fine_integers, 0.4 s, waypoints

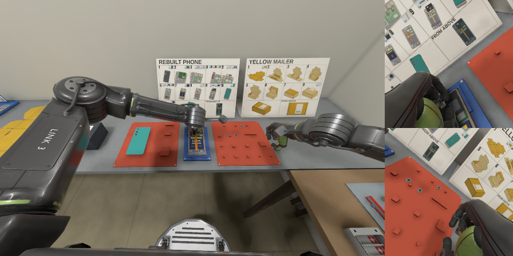R 426 -310 63, 0 0 -100, 100 4 0, 10, tips 17 30 106, 18 65 107, 6 43 75, -10 40 66, -21 39 59. L 533 -14 10, 4 0 -100, -100 -1 -4, 6, tips 18 -32 106, 18 -62 108, 6 -44 74, -10 -40 66, -22 -39 60. Base. Camera 102 0 487, 69 2 -73, 3 -100 0
42580,-31032,6265,-21749,-22654,18,980,1727,2952,10596,1766,6517,10741,620,4348,7451,-968,4028,6555,-2092,3902,5924,53297,-1391,1003,-22192,21877,-407,635,1770,-3166,10602,1799,-6242,10774,637,-4360,7425,-1012,-4019,6589,-2162,-3909,5988,0,0,0

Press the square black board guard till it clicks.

42586,-31013,6258,-21750,-22654,14,1030,1726,2944,10597,1762,6521,10734,618,4351,7464,-972,4045,6503,-2060,3904,5923,53058,-1415,798,-22000,22074,-410,830,1762,-2966,10700,1715,-6292,10806,629,-4389,7399,-1048,-3985,6589,-2135,-3910,6004,-1,2,-1
